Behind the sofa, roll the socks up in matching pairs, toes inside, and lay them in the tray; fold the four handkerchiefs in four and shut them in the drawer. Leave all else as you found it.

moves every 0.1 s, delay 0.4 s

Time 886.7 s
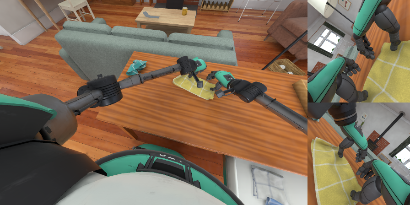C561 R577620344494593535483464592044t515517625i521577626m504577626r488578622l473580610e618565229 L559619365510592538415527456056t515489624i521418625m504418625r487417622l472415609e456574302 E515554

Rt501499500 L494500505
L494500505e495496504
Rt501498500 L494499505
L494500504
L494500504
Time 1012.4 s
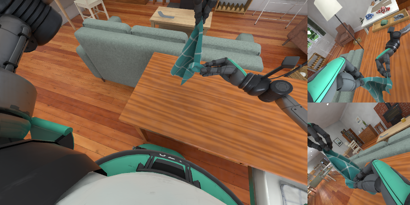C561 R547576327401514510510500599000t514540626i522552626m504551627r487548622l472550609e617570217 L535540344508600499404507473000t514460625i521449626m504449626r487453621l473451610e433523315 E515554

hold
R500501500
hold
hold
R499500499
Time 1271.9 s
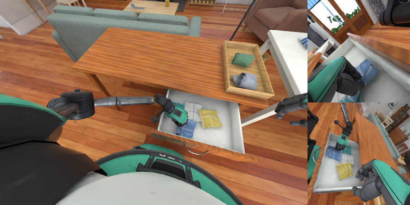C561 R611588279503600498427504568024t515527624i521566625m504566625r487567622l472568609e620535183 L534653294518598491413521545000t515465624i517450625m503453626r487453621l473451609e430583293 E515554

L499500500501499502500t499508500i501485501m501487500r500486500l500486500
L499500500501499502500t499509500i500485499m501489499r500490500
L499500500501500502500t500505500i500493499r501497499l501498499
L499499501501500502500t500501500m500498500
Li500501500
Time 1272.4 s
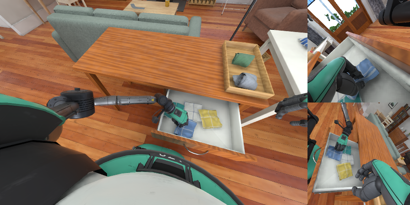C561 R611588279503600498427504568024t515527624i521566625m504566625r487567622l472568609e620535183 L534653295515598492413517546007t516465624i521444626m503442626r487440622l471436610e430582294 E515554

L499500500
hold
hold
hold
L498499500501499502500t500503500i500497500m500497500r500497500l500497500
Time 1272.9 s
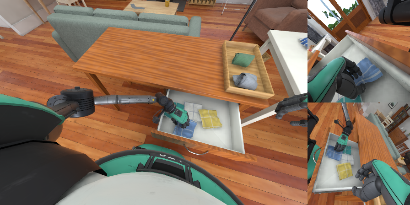C561 R611588279503600498427504568024t515527624i521566625m504566625r487567622l472568609e620535183 L533653295513599493412514545023t515472624i521434625m504435625r488434622l473432609e431581295 E515554

L496498501502498504500t500505500i500495500m500495500r500495500l500495500
L495498501502498505500
L494498501502498504500
L494499501502498504500e498493505
L495499501502499504500e499494506
L497498501502499503500
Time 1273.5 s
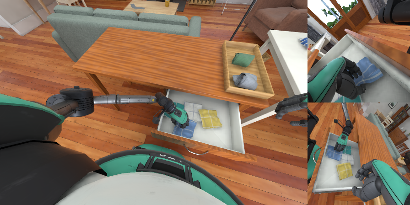C561 R611588279503600498427504568024t515527624i521566625m504566625r487567622l472568609e620535183 L532653295510599495411511544027t515474624i521432626m504432625r488432622l473430609e430580295 E515554

hold
L500499500
hold
L500499499
L497493500500500501500
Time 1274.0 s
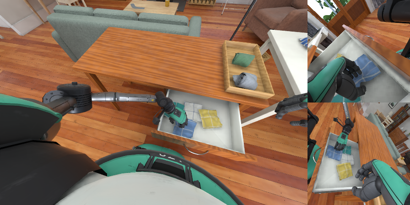C561 R611588279503600497427504568024t515527624i521566625m504566625r487567622l472568609e620535183 L529652296503600499409503542032t515477624i521430626m504430625r488429622l472427609e429578297 E515554

L494486501500499503500
L495482501
L497481500500498501500
L499481500500497500500
L499481500500497500500
L499481500500497500500
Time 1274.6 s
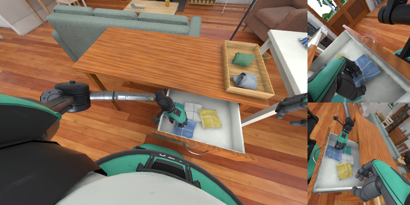C561 R611588279503600498427504568024t515527624i521566625m504566625r487567622l472568609e620535183 L528649296501600499409501541032t515477624i521430626m504430625r488429622l472427609e428576298 E515554

L499481501500496500500
L499481501500496500500
L499481501500495501500
L499481501500494501500
L498481502500494500500
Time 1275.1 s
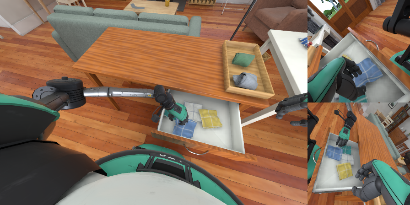C561 R611588279503600498427504568024t515527624i521566625m504566625r487567622l472568609e620535183 L527640296500600499407500537032t515477624i521430626m504430625r488429622l472427609e424573299 E515554

L498481502500495500500
L498482502500495500500e496492503
L499489501
hold
hold
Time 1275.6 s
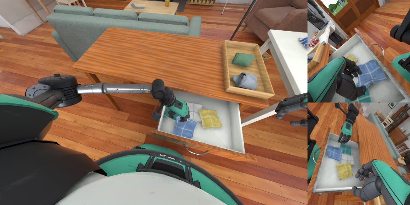C561 R611588279503600498427504568024t515527624i521566625m504566625r487567622l472568609e620535183 L526629297500600500404500527032t515477624i521430626m504430625r488429622l472427609e421570300 E515554

hold
R491505509504505503500 L499491504500499499500
R482510518507509505500 L497482508499498497500
R478513520509511506500 L495478510499498497500
R479513518510511507500 L494480510500498497500
R480514515510511507500 L494481511500497497500
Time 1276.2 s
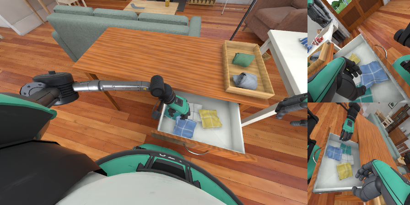C561 R611588279503600498427504568024t515527624i521566625m504566625r487567622l472568609e620535183 L526624297500600500403500523032t515477624i521430626m504430625r488429622l472427609e420568301 E515554

R480514513509511507500 L494482511499497497500
R481514511509511507500 L493484511499498497500
R482515508510512506500 L492485512499498497500
R483515505510512505500 L491486513500497497500
R483515502510511504500 L491487512500497496500
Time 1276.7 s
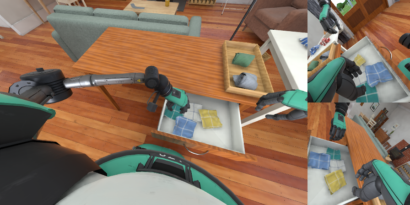C561 R600594289492599513441485579024t515527624i521566625m504566625r487567622l472568609e620535183 L524614302505600499402506519032t515477624i521430626m504430625r488429622l472427609e415564300 E515554

R485514501509510503500 L491489511499497497500
R488512499508509502500 L491492511499497498500
R488511499507508502500e506486511 L491493511500497498500e495497497
R487513498508508502500e510483519 L489492512500496498500e489491496
R484517497509510502500 L487491514500496497500e487489494
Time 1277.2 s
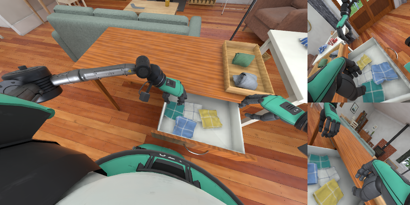C561 R591602294487594531460466585024t515527624i521566625m504566625r487567622l472568609e619535181 L520607309512599499402512514032t515477624i521430626m504430625r488429622l472427609e409561298 E515554

R486517495510512502500 L486490515500496497500
R487517492510512502500 L486492514499496497500
R490516489510511502500 L487493513500496497500
R493514487509510502500 L488494512500496497500
R494512480508508501500 L489494510500496498500
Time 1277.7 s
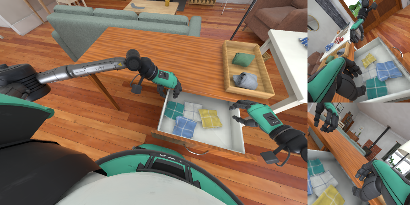C561 R583609294488587547477451584024t515527624i521566625m504566625r487567622l472568609e622530187 L515602315516599499402516508032t515477624i521430626m504430625r488429622l472427609e403557296 E515554

R493511472507505500500 L489495510500497499500
R492510464506504499500 L489495509500497499500
R491509459505504500500 L490495508500497498500
R490510458505504500500 L492496506500497498500
R491512458506504500500 L493498506500498499500
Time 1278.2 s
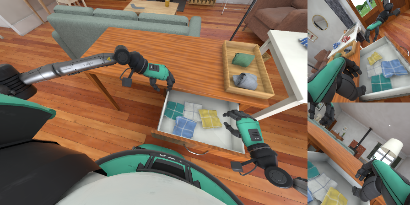C561 R578617287495577563495437577024t515527624i521566625m504566625r487567622l472568609e625535196 L508598322521598500402521500032t515477624i521430626m504430625r488429622l472427609e397554292 E515554

R492514458e498519506 L494498505500498499500
R494515458502501500500 L496498504
R495518457502501499500 L496499503500499499500
R497519461 L497499502500498500500
R500522473501501500500e494524503 L498499502500498500500
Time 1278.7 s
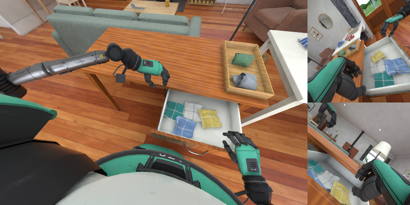C561 R574621269500571570500430571024t515527624i521566625m504566625r487567622l472568609e625540199 L503596326524597501403524496032t515477624i521430626m504430625r488429622l472427609e394551289 E515554

R503525484502500500500 L498499501
R505530493 L498500501
R506534499501500499500 L499500501500499499500
R506539503501501500500
R506540505502500500500
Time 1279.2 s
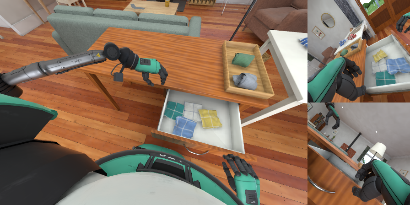C561 R572631247502567574502426567024t515527624i521566625m504566625r487567622l472568609e623551201 L501596328525597502403525492032t515477624i521430626m504430625r488429622l472427609e392550288 E515554

R504527504
R502511502
hold
L499500500
R500499500
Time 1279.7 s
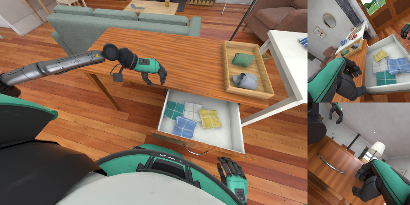C561 R574650246502564577502423564024t515527624i521566625m504566625r487567622l472568609e617567205 L501596328526597502404526491032t515477624i521430626m504430625r488429622l472427609e392550287 E515554

R501499503
R502499507499501500500
R502499508
R502499508
R502500508
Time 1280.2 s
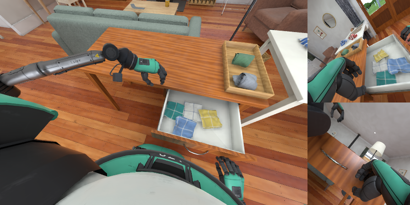C561 R575653247502564577502423564024t515527624i521566625m504566625r487567622l472568609e616569206 L501596328526597502404526491032t515477624i521430626m504430625r488429622l472427609e392550287 E515554

R503500509
R503500509
R503500510
R503500511
R503500512
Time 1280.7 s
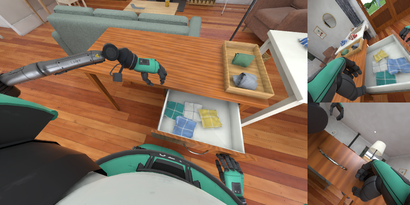C561 R576652250503565576502424565023t515527624i521566625m504565625r487567622l472568609e617568206 L501596328526597502404526491032t515477624i521430626m504430625r488429622l472427609e392550287 E515554

R504500514
R505500517m499502501e502499507
R506500519
R506500521m499503501
R506500522
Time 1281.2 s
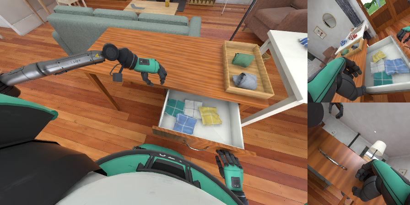C561 R577653255503565576502424565023t515527624i521566625m504565625r487566622l472568609e618568207 L501596328526597502404526491032t515477624i521430626m504430625r488429622l472427609e392550287 E515554

R507500523
R507500523
R507500524m500503501
R507499525m500503501
R507499525
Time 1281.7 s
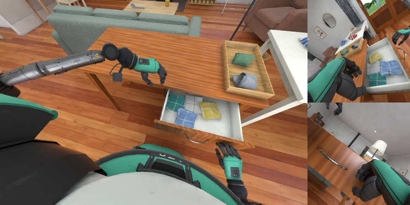C561 R579652264503565576502424565023t515527624i521566625m504565625r487566622l472568609e618566210 L501595328526597502404526491032t515477624i521430626m504430625r488429622l472427609e392550287 E515554

R507500524
R507500524m500504501e500500510
R507500525
R507500525
R507499524
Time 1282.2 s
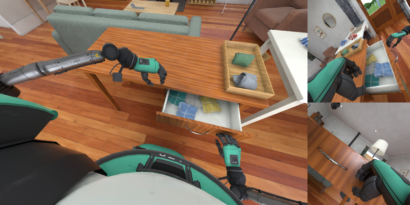C561 R582652275503565576502424565023t515527624i521566625m504565625r487567622l472568609e619566212 L501595328526597502404526491032t515477624i521430626m504430625r488429622l472427609e392550287 E515554

R507499524
R507499524
R506500523
R506500522
R506500521m500504501
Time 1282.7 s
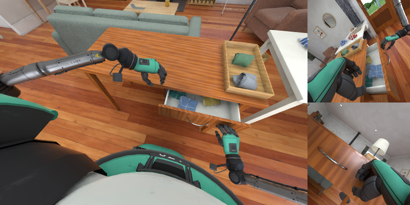C561 R586653288503565576502424565023t515527624i521566625m504566625r487567622l472568609e619566216 L501596328526597502404526491032t515477624i521430626m504430625r488429622l472427609e392550287 E515554

R505499519
R505499517e499501510
R504499515
R504500514
R503500512
